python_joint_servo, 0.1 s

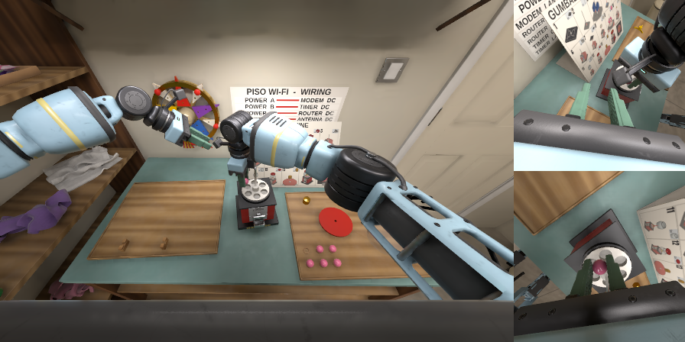R joints 92 -5 -81 53 76 -94 -18, 531 45 184, -2 -4 -100, 97 -26 -1, 23. L joints 104 45 -91 83 120 -53 -43, 589 165 305, 24 -67 -70, -94 -34 0, 30. Torso joints 498. Base. Head 0 44. Camera 121 0 627, 72 0 -70, 0 -100 0
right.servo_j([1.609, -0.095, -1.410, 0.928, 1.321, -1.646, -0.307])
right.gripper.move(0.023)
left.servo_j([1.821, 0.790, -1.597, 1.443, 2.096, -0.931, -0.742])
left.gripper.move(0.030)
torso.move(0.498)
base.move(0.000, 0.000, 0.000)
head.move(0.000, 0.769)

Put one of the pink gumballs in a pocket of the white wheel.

right.servo_j([1.589, -0.100, -1.419, 0.886, 1.301, -1.614, -0.343])
right.gripper.move(0.018)
left.servo_j([1.821, 0.791, -1.596, 1.444, 2.097, -0.931, -0.742])
